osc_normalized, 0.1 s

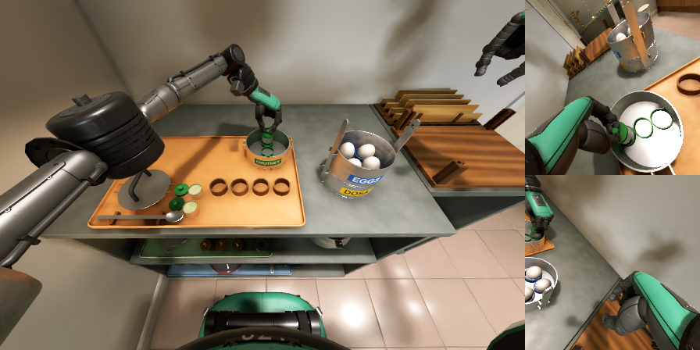R 524 -453 1098, -1 0 -100, 97 26 -1, 15, tips 15 26 125, 15 68 126, 6 43 74, -10 40 66, -22 39 60. L 640 -17 876, -5 3 -100, -8 100 3, 6, tips 14 -37 125, 23 -58 125, 6 -57 125, -10 -42 59, -21 -40 54. Base. Head 0 42. Camera 158 0 1244, 62 0 -79, 0 -100 0

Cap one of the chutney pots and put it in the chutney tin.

[0.000, 0.000, 0.000, 0.000, 0.000, 0.000, 0.70, 0.000, 0.000, 0.000, 0.000, 0.000, 0.000, 0.000, 0.000, 0.000, 0.000, 0.000, 0.000, 0.000, 0.000, 0.000, 0.000, 0.000, -0.026, 0.000, 0.000, 0.000, 1.00, 0.000, 0.000, 0.000, 0.000, 0.000, 0.000, 0.000, 0.000, 0.000, 0.000, 0.000, 0.000, 0.000, 0.000, 0.000, 0.000, 0.000, 0.000, 0.000, 0.000]
